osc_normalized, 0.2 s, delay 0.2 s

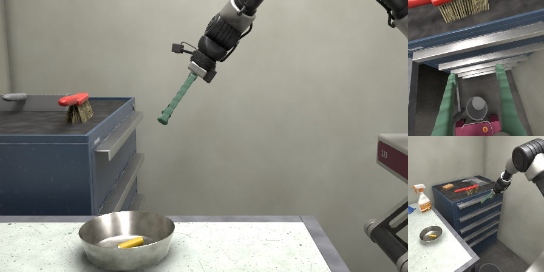R 701 -158 144, 57 -1 -82, -1 -100 0, 96. Camera 608 1029 329, -1 -98 -20, -100 1 0

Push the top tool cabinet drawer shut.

done
